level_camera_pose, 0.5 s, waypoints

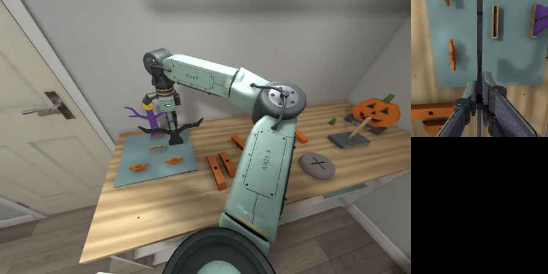R -142 367 467, 0 100 1, -22 -1 98, 5. Base. Head 12 43. Camera 550, 0 68 73, 100 0 0
R465592367500600501478499598005 B500500500 E500500

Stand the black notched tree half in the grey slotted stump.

R514587360501600500481500598000 E501500
